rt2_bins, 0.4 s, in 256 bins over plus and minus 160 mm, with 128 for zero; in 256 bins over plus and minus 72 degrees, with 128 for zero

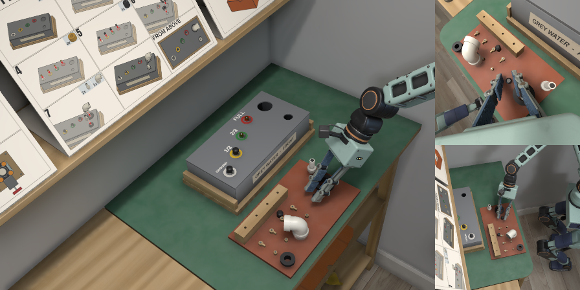R 471 168 847, 9 53 -85, 99 -16 0, 25. Base. Camera -160 704 1871, 64 -28 -71, -49 -87 -10

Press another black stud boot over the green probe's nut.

0 128 128 121 128 128 128 208 128 128 128
